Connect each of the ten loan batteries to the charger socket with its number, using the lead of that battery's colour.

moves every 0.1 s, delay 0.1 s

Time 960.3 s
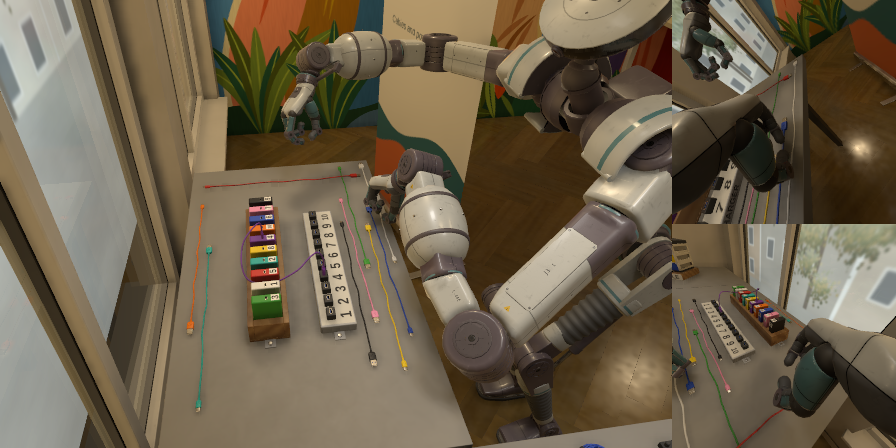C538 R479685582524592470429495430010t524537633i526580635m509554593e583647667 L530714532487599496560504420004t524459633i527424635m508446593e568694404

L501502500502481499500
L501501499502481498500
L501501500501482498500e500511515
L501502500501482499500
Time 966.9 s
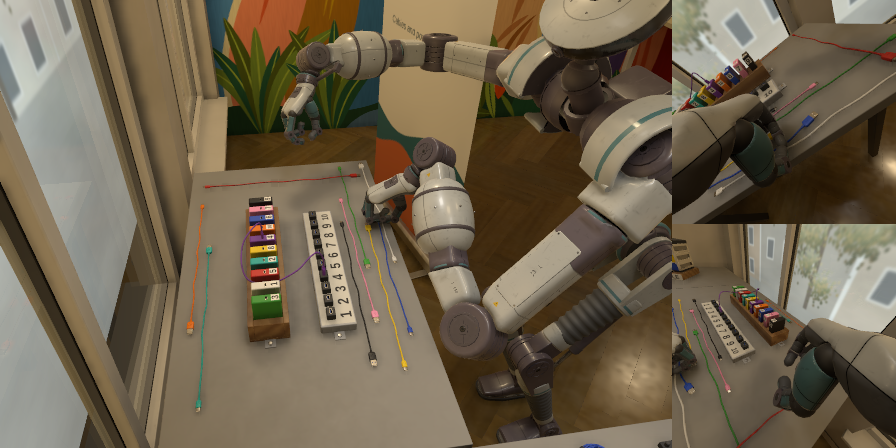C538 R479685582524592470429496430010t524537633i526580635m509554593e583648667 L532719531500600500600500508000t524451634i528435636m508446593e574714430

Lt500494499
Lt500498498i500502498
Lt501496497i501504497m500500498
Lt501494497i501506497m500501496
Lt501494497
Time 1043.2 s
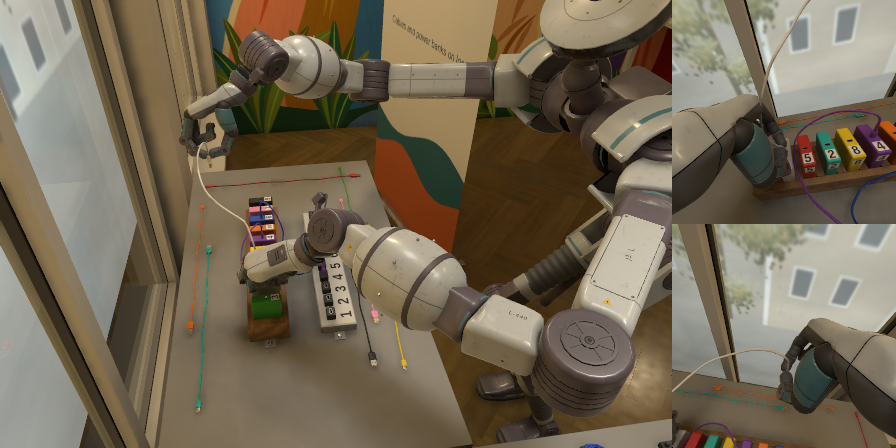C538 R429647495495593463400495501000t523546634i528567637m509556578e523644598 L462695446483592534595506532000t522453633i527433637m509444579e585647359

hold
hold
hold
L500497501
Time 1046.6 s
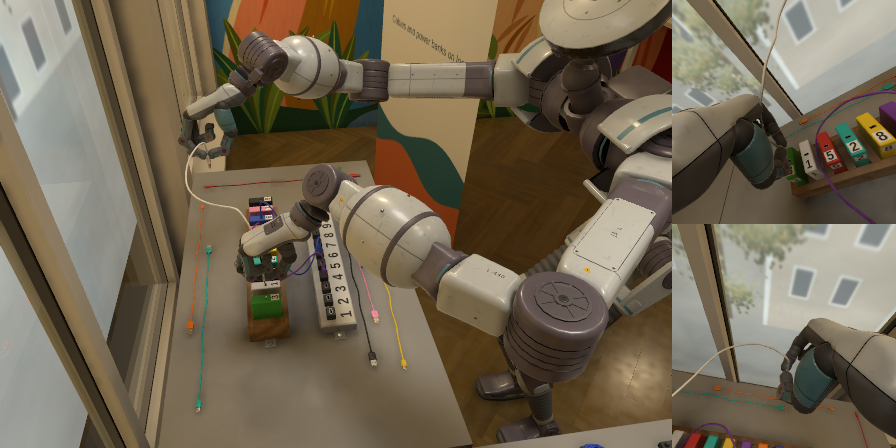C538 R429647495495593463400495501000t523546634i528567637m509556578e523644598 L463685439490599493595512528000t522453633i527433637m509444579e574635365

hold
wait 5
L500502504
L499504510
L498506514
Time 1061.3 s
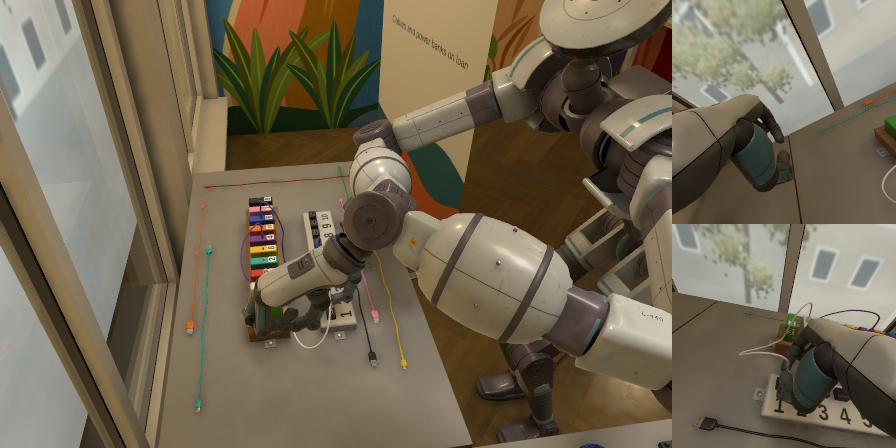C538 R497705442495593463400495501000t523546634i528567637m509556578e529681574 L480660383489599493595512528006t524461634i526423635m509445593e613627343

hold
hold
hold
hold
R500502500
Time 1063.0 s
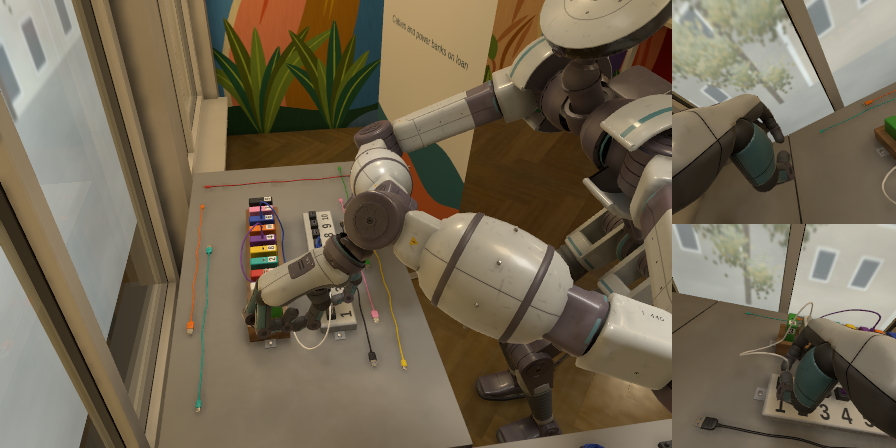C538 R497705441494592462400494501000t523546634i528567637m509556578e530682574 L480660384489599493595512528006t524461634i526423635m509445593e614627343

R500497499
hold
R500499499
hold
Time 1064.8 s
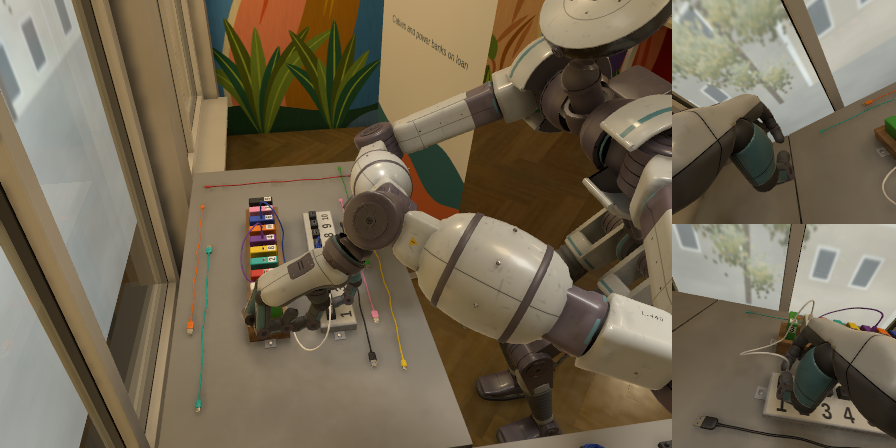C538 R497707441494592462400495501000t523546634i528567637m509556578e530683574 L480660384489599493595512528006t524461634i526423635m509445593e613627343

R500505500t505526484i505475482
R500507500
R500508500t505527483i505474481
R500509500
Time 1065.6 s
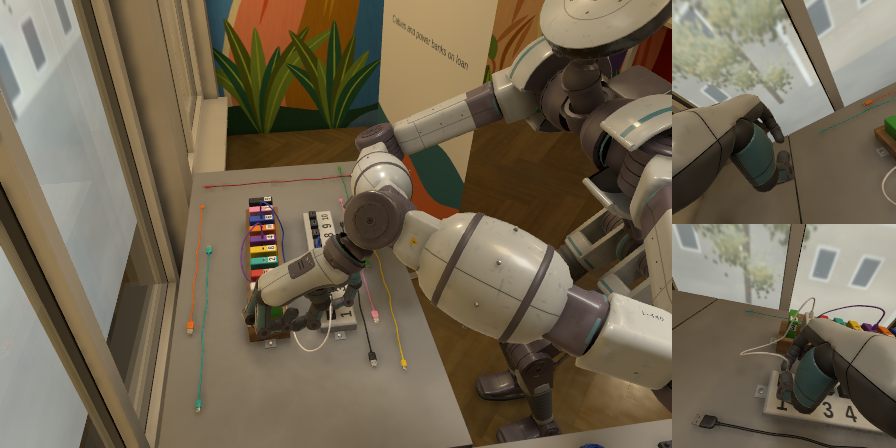C538 R497708441494592462400494501000t523546634i528567637m509556578e531684574 L480660384489599493595512528006t524461634i526423635m509445593e613627343

hold
R500504500t505526484i505475482m500500501 L487503509501500499500t500501500
R500500500t504516490i503485489m500499505 L475505519t500498499i500502499m500500499
R499500500t502500497i500502496m500499507 L464507529501501498500t500499500i500501500m499500500
Rt501491500i498512499m500498510 L461506532501501498500
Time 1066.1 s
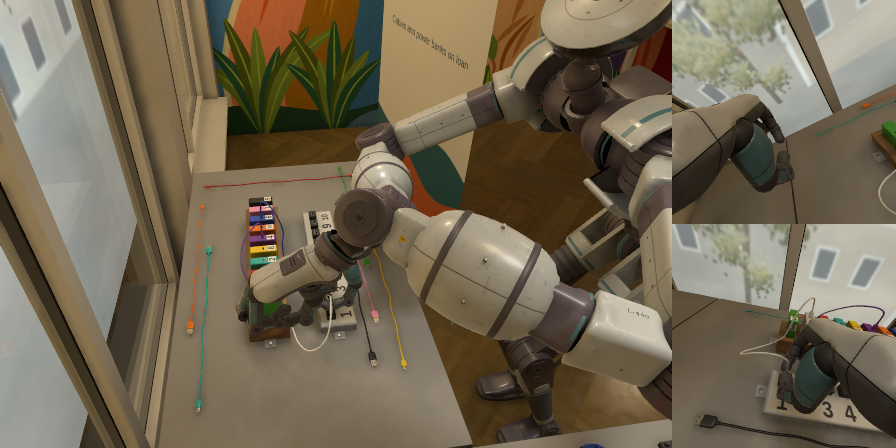C538 R497708441495593462400495501000t523546634i527567636m509555581e531684574 L473662389491599494595511528006t524460633i526423635m509445593e603628347

Rt501490500i498514499m500499509 L460506534501501498500e454499524
R500496501t500490501m500500507 L460506534501501498500e454498527
R500486505t500496500i499504500 L459507534501501498500m501500500e454500530
R498474510t500500501i500500501e494485508 L459508534501501499500e457501531
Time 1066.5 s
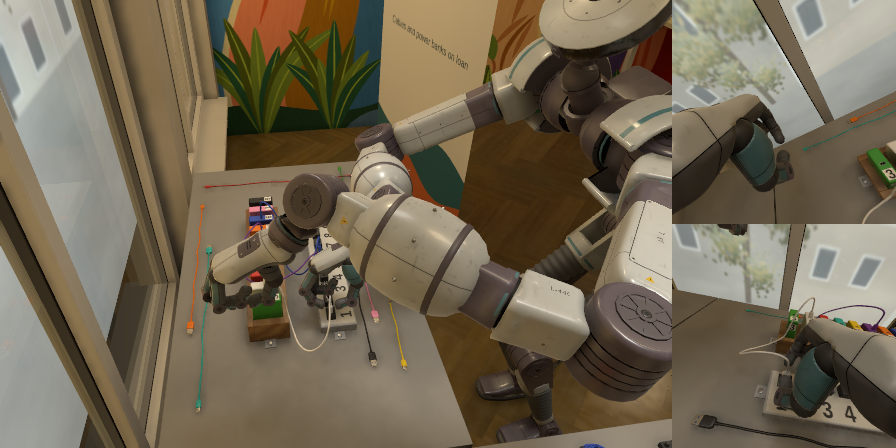C538 R497707441495593463400495501012t524536633i526581635m509554592e530683574 L456664403495600497596506526005t524460634i526423635m508445593e583628358

R496462514500498500500t500501500i500499500e491479512 L461514533501500499500e461504531
R494454516500497500500t500501500i500499500e490476514 L463520530501500499500e465507532
R491450516500495500500e490473515 L468530526501501499500e470512528
R487450516500493499500e491471516 L473538522e477515524
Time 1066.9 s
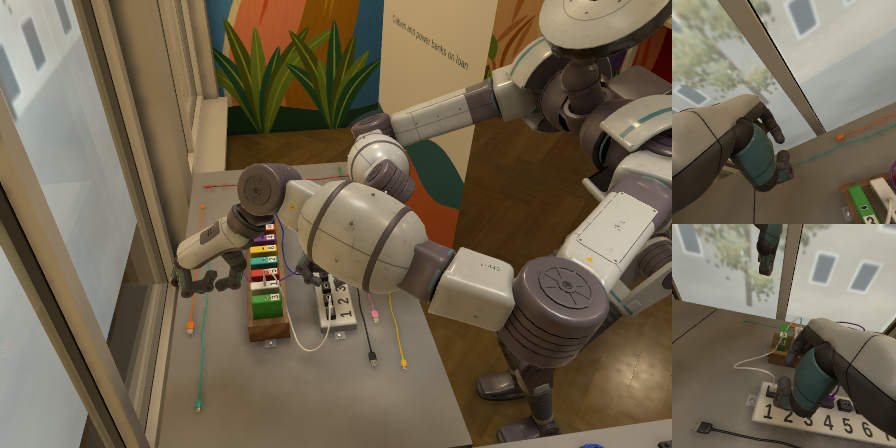C538 R495690447495592462400494499011t524536633i526580635m509555592e526673580 L440671416498600499597502526005t524460634i526423635m509445593e568631371

R482454520500491499500e494473522 L480547515500500500500e484520518
R477459524500490499500e497475527 L486550511500500500500e489522514
R471469531500489500500 L490553508e493524511
R466478536500489500500 L492552506501500500500e495523510
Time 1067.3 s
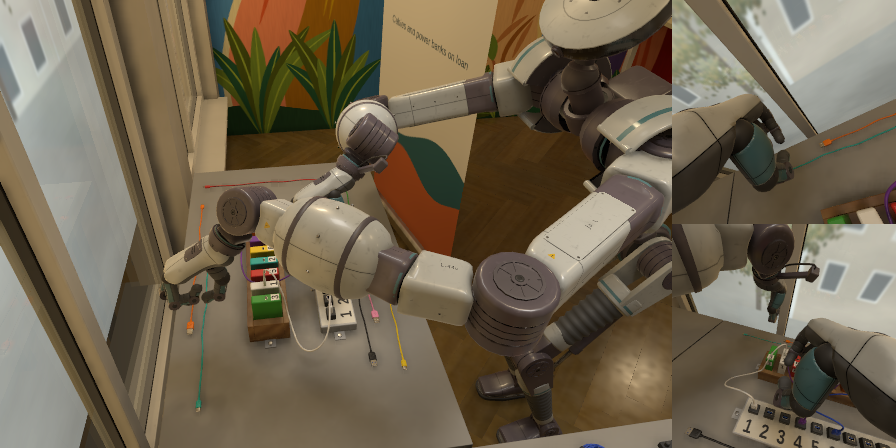C538 R487672456501593462401495485011t524536633i526580635m509555592e525662590 L432691423500600499597501525005t524460634i526423635m509445593e562639379

R463489539500489499500 L492551506e495523511
R461494540499490499500 L492547506e496521511
R461498540499490500500 L494540505500501500500
R461497540499491500500 L496529503
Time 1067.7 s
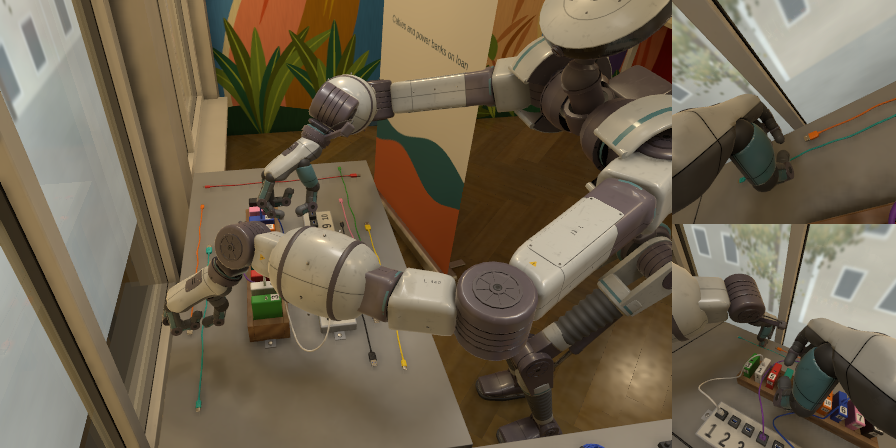C538 R471667472508593463405496470010t524536633i526580635m509555592e528659604 L429711426500600500597500525005t524460634i526423635m509445593e559648384

R462498540500491500500 L498515502
R463498540500490500500
R462498540500490500500
R462498539500491500500
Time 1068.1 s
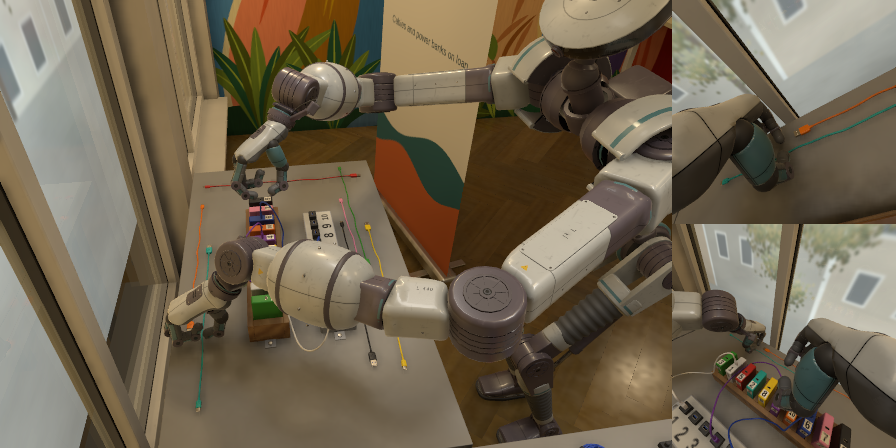C538 R455666489513592464410496456010t524536633i526580635m509555592e531657611 L428717426500600500597500525005t524460634i526423635m509445593e559650385

R461499539500491500500e500492504 L500501500
R461499540500490500500
R462498540500490500500
R463498539500491500500
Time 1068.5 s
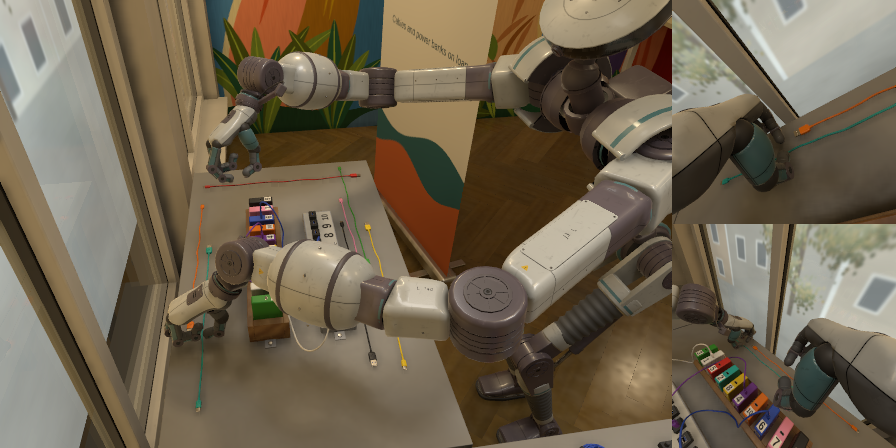C538 R439665506519592466418496443010t524536633i526580635m509555592e530654610 L428717426500600500597500525005t524460634i526423635m509445593e559650385

R463498537500491501500
R465498535501491501500
R472499529501493500500
R479498521501495500500
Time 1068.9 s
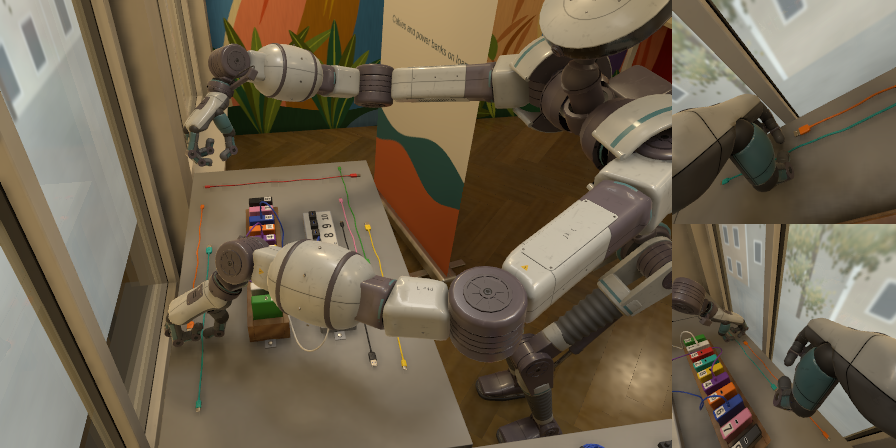C538 R424665522523592469426496433010t524536633i526580635m509555592e525649603 L428717426500600500597500525005t524460634i526423635m509445593e559650385

R489499512
R496499504501499501500
hold
hold
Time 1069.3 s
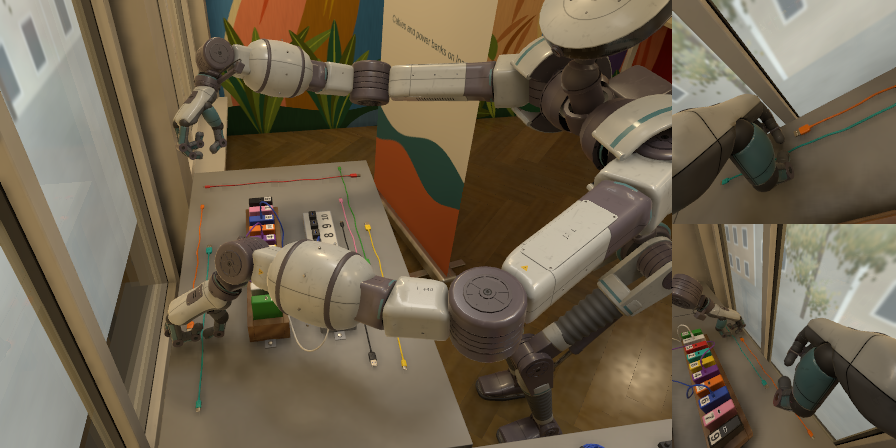C538 R420664526524592470429496430010t524536633i526580635m509555592e524647600 L428717426500600500597500525005t524460634i526423635m509445593e559650385

hold
L500502500
L500504500
L500505500
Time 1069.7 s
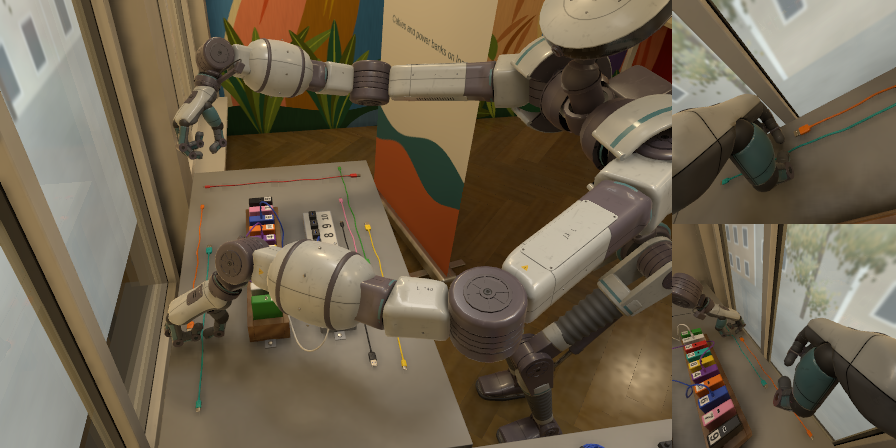C538 R420664526524592470429496430010t524536633i526580635m509555592e524647600 L428717426500600500597500525005t524460634i526423635m509445593e559651385

L500506500
L500506499
L500506499
L500505500
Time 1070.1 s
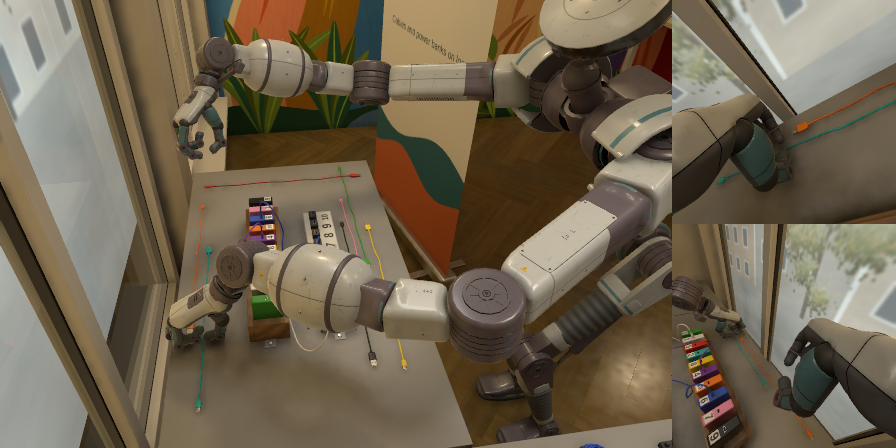C538 R420664526524592470429496430010t524536633i526580635m509555592e524647600 L428720426500600500597500524005t524460634i526423635m509445593e559652385

L500506500
L500500500
Lt500501500i500499501
L500500500
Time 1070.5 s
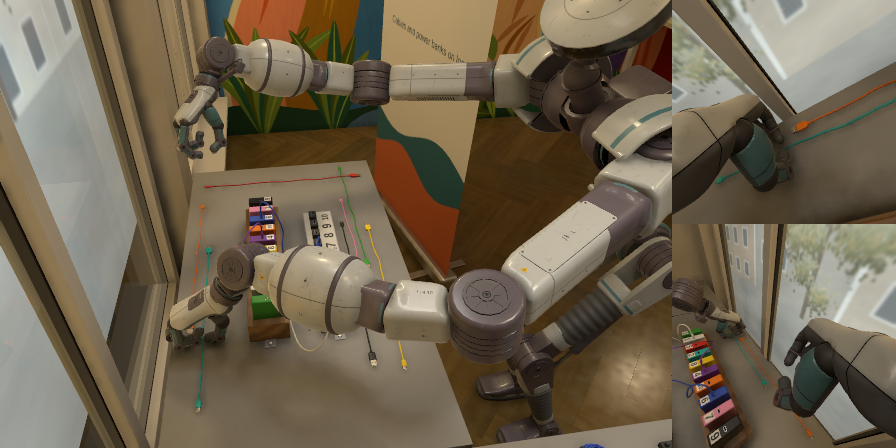C538 R420664526524592470429496430010t524536633i526580635m509555592e524647600 L428720426500600500597500524005t524460633i526423635m509445593e559652385

hold
hold
hold
Lt500496500i500503500
Lt500495500i500505500
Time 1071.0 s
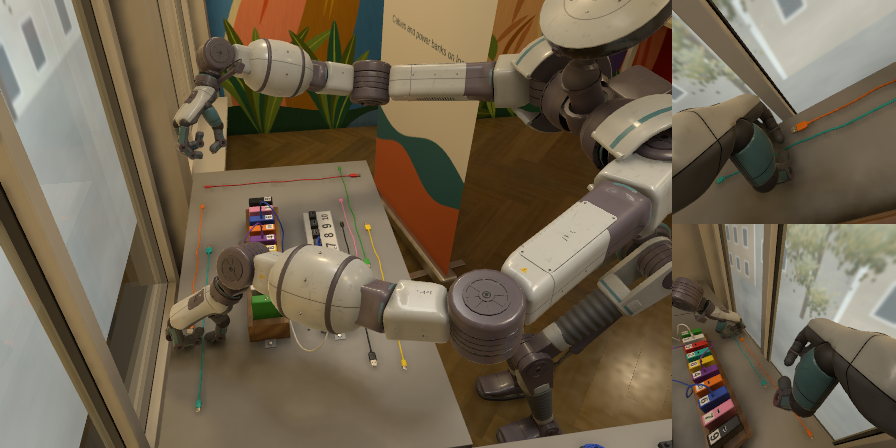C538 R420664526524592470429496430010t524536633i526580635m509555592e524647600 L428720426500600500597500525005t524460633i527423635m509445593e559652385

Lt500495500
Lt500496500i501505500
Lt500497500i501505500
Lt500497500i501505500
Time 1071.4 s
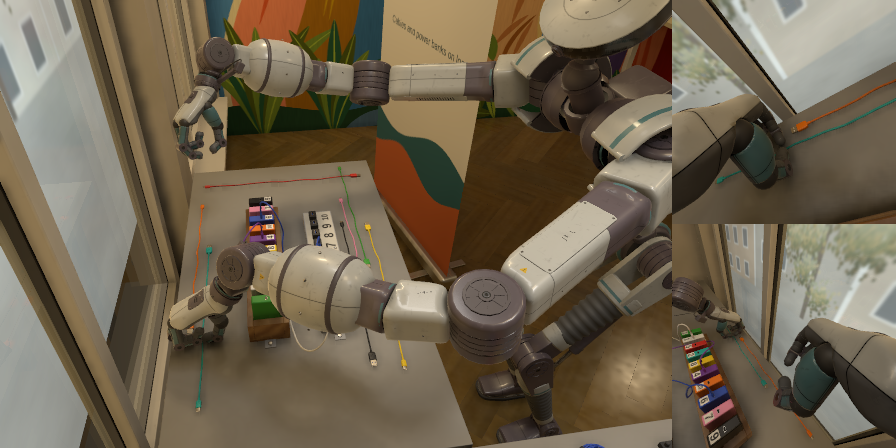C538 R420664526524592470429496430010t524536633i526580635m509555592e524647600 L428720426500600500597500525000t524454634i527430635m509445593e559652385

Lt500496500i500505500
Lt500496500i500504500
L500501500t500496500i501504500
Lt500495499i501504499
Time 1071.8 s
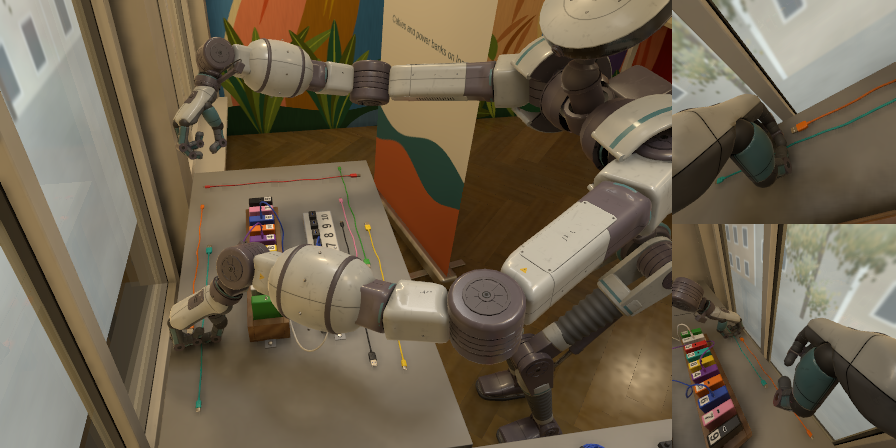C538 R420664526524592470429496430010t524536633i526580635m509555592e524647600 L428720426500600500597500525000t524451634i528434636m509445593e559652385

Lt500495499i501504499
Lt500497498i500503499
Lt500495497i500505497m500500496
L500496500t500492495i501507495
L500486501t501489494i502510494m500501496
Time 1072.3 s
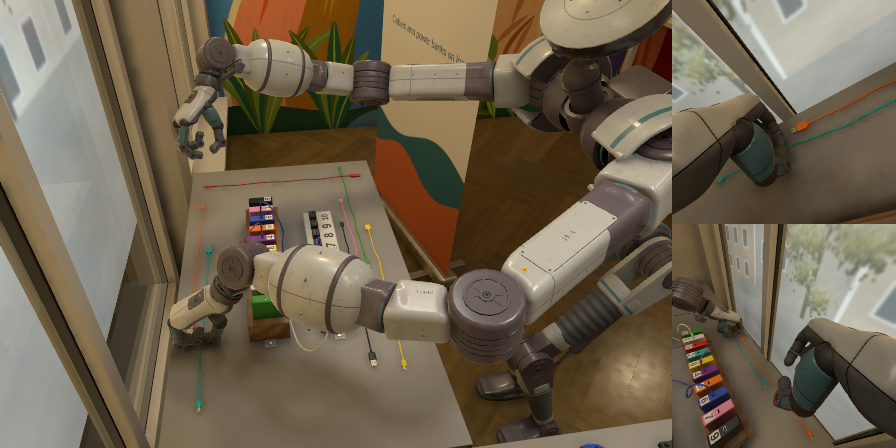C538 R420664526524592470429496430010t524536633i526580635m509555592e524647600 L428720426500600500597500525000t524451634i528435636m509445591e559652385

L499473505m500500496
L498463512500501500500m500500496
L496459520500503500500m500500496e492480505
L494459527500504500500m500500496e488478510
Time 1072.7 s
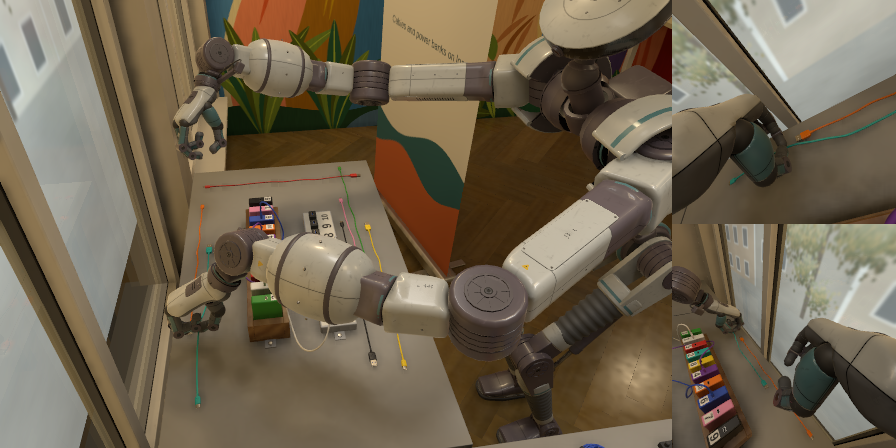C538 R420664526524592470429496430010t524536633i526580635m509555592e524647600 L428708429500600500597500523000t524451634i528435636m509445586e557646386

L494459531500504500500m500500496
L494459532500504500500m500500496
L494460531500505499500m500500497
L494460531500505499500m500499497
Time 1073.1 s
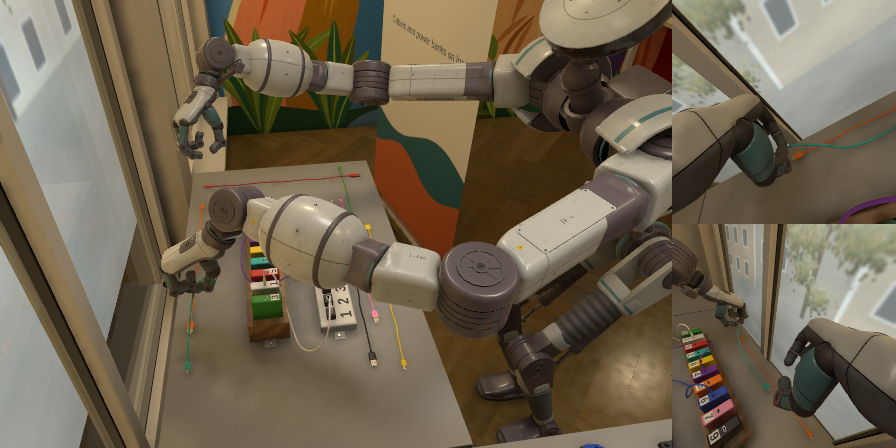C538 R420664526524592470429496430010t524536633i526580635m509555592e524647600 L425691442500600500598500518000t524451634i528435636m509445581e552639392

L494459531500504500500e487478518
L494458530500504500500e487477519
L494457528500504500500e489478519
L495456525500504500500e491479518
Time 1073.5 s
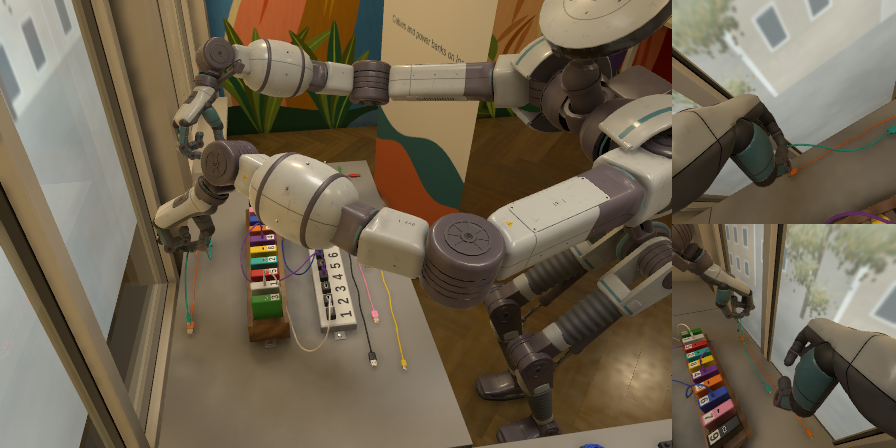C538 R420664526524592470429496430010t524536633i526580635m509555592e524647600 L422673455500600500599500511000t524451634i528435636m509444579e547630400

L496453520500504500500e491476517
L497452515500504500500e494475514
L498452510500503500500e496475512
L499452505500502500500e498476510
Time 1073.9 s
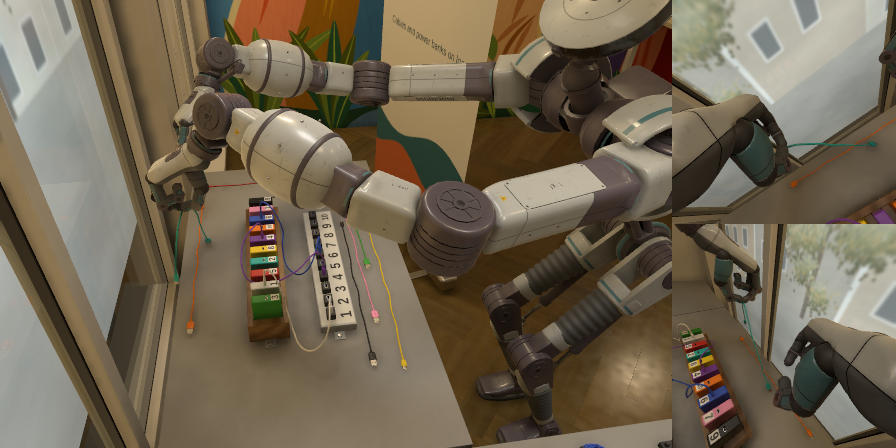C538 R420664526524592470429496430010t524536633i526580635m509555592e524647600 L420653463500600500600500505000t524451634i528435636m509444579e544619406

R502501492 L502452503500506500500e499477507
R503502478 L506451503500512500500e501479503
R505503467 L509450503500516500500e502479501
R506502462 L509451503501518500500
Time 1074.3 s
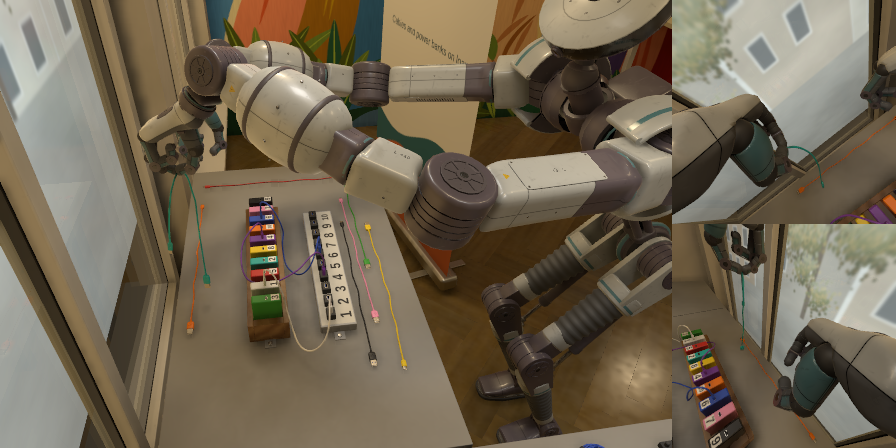C538 R421665521524592470428496430010t524536633i526580635m509555592e523648597 L422633465500600499600500493000t524451634i528435636m509444579e544610408

R507504462 L510455504501518500500
R506504463 L510458505500518500500
R506504463 L510460505500518500500
R506503463e496500485 L509462505500518500500
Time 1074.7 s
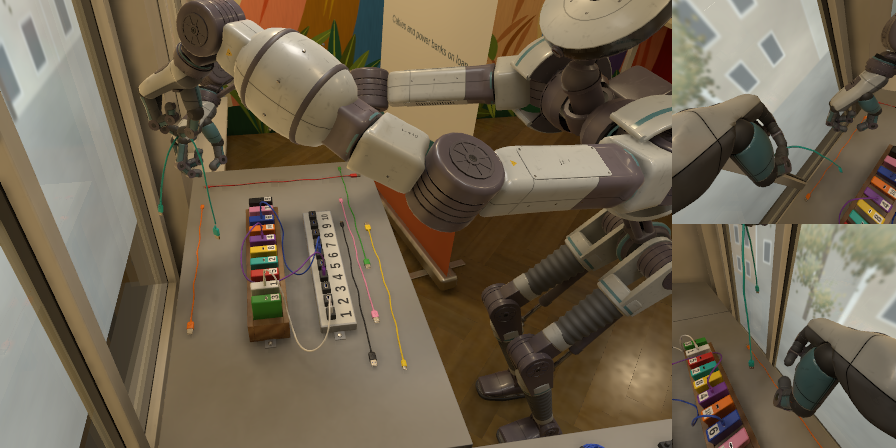C538 R424666505524592470429496430010t524536633i526580635m509555592e522650591 L426613466500600500594500467000t524451634i528435636m509444579e544603411

R505503464 L509465505500517500500
R505502469500501501500 L510466504500517500500
R504503477 L508476504500514499500
R502501490 L504489502500507499500
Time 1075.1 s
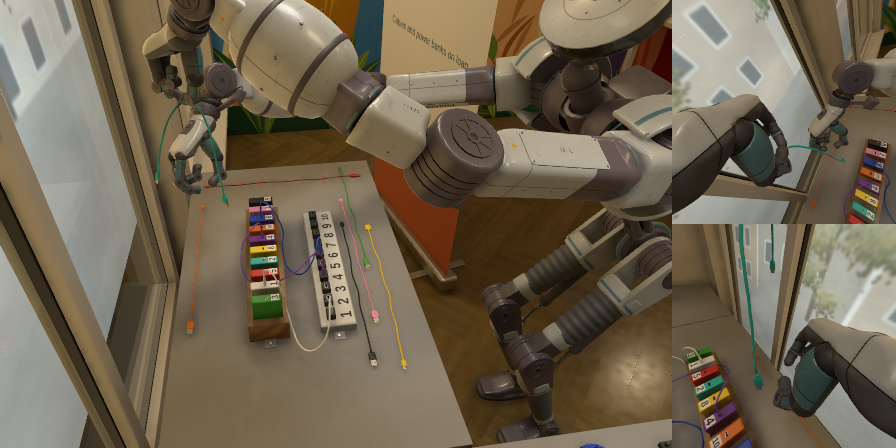C538 R426668490524593470428496431010t524536633i526580635m509555592e520650585 L430599468499600500583501444000t524451634i528435636m509444579e543596417

R500500498500500500500
R499500501 L499501500
hold
R500500500
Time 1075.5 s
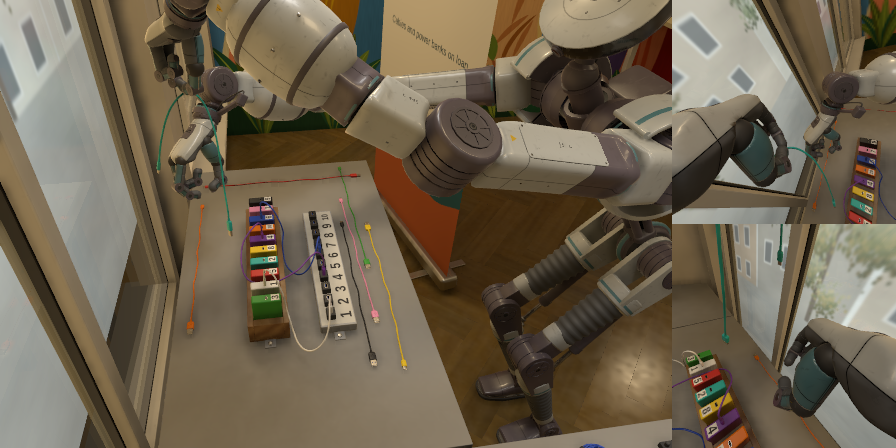C538 R426668489523593470428496431010t524536633i526580635m509555592e520650585 L431597469500600500581500441000t524451634i528435636m509444579e543596418

hold
hold
hold
hold
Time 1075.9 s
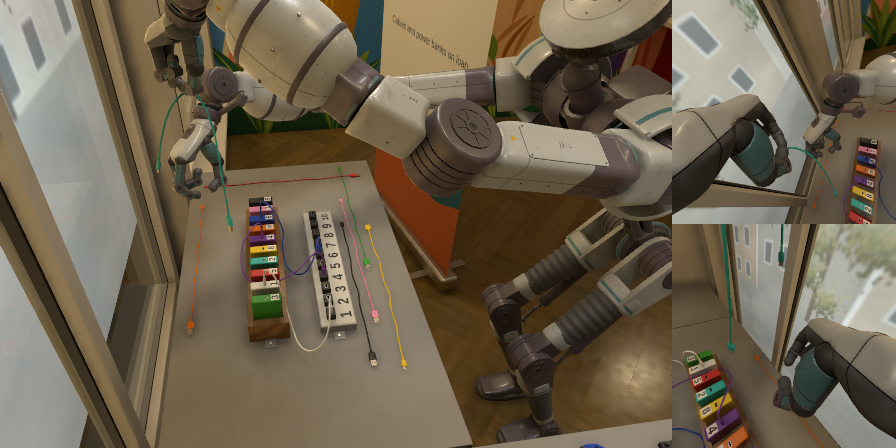C538 R426668489523593470428496431010t524536633i526580635m509555592e520650585 L431597469500600500581500441000t524451634i528435636m509444579e543596418

hold
hold
hold
hold
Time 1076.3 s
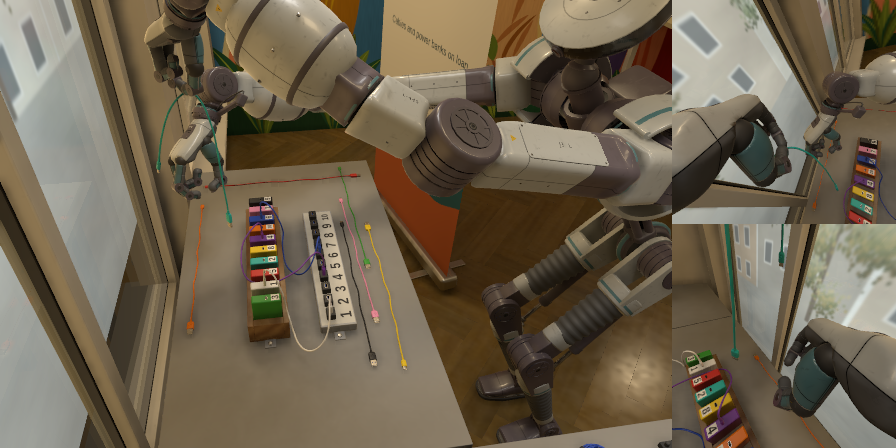C538 R426668489523593470428496431010t524536633i526580635m509555592e520650585 L431597469500600500581500441000t524451634i528435636m509444579e543596418

hold
hold
hold
hold
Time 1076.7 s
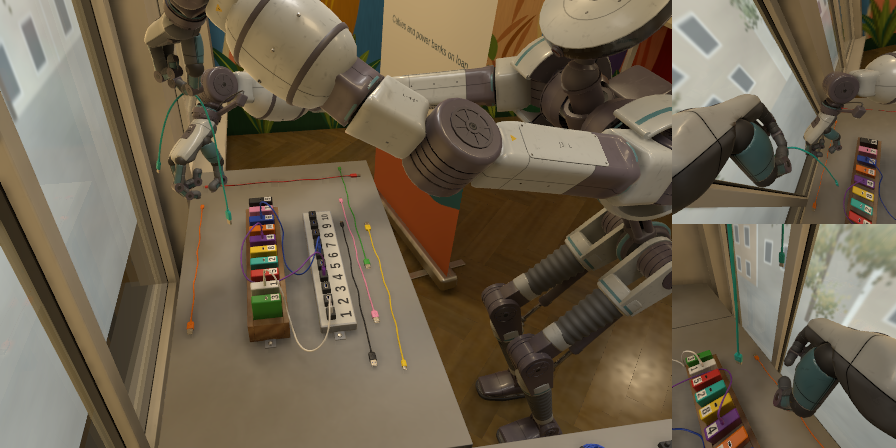C538 R426668489523593470428496431010t524536633i526580635m509555592e520650585 L431597469500600500581500441000t524451634i528435636m509444579e543596418

hold
hold
hold
hold
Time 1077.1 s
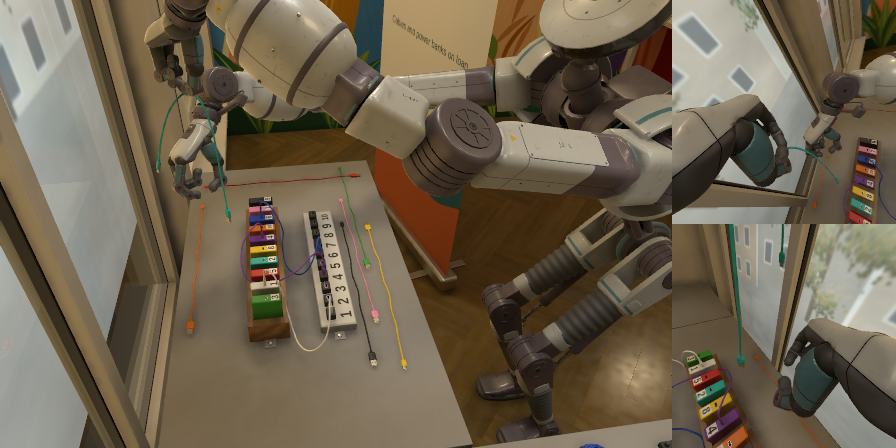C538 R426668489523593470428496431010t524536633i526580635m509555592e520650585 L431597469500600500581500441000t524451634i528435636m509444579e543596418

hold
R507500494499503499500
R514500488498507498500
R519501484498509498500
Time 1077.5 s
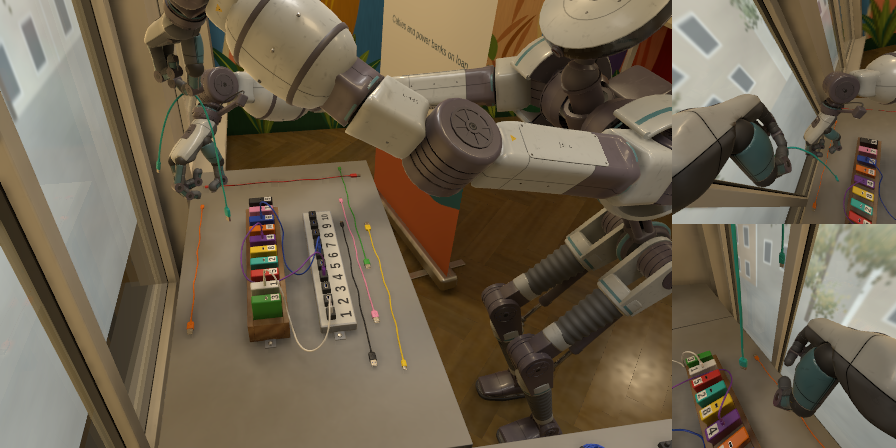C538 R428668487523592469426496433010t524536633i526580635m509555592e521652586 L431597469500600500581500441000t524451634i528435636m509444579e543596418

R521500483498510498500
R521499481498508498500
R519499482499505498500
R515500485499502499500
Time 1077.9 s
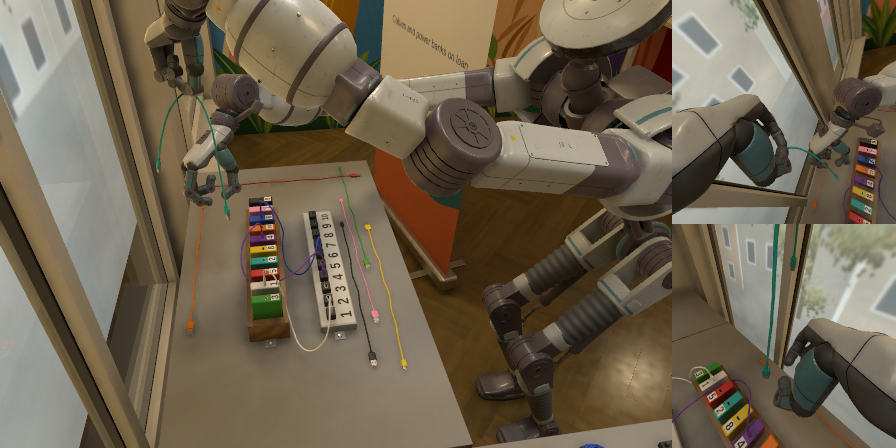C538 R436667480522591464418497443010t524536633i526580635m509555592e523655590 L431597469500600500581500441000t524451634i528435636m509444579e543596418

R510500489e500500501
R505500495 Le502497498
hold
hold
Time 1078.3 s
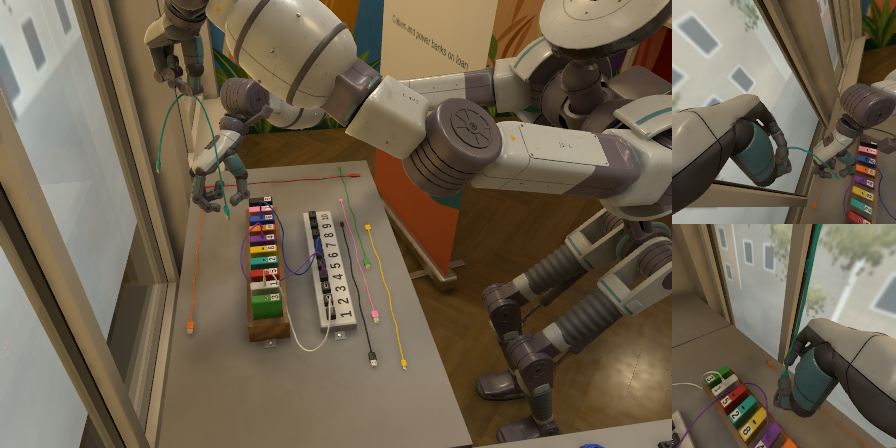C538 R440667476521590463417497444010t524536633i526580635m509555592e523655590 L431597469500600500581500441000t524451634i528435636m509444579e543595417

hold
hold
hold
Rt500499500
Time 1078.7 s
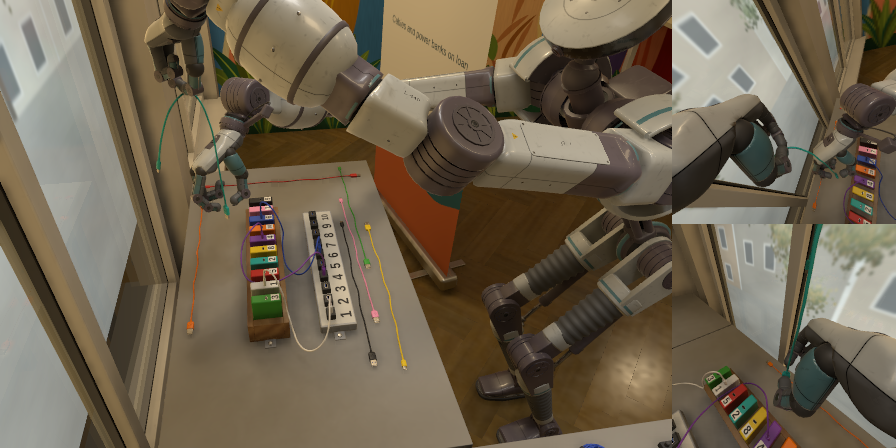C538 R440667476522590463417497444010t524536633i526580635m509555592e523655590 L431597469500600500581500441000t524451634i528435636m509444579e543595417

R500500502t500503500i500496500
Rt500504500i500495500
R500500501
Rt500503500i500495500
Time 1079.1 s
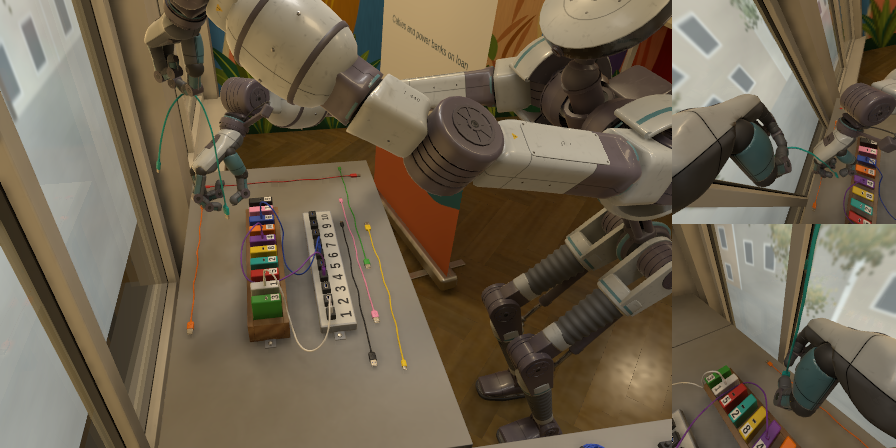C538 R440667476522590463417497444006t524539633i526576635m509555592e523655591 L431597469500600500581500441000t524451634i528435636m509444579e543595417

Rt500502500i500495500
Rt500502500i500495500
Rt500503500i500495500
Rt500504500i500495500
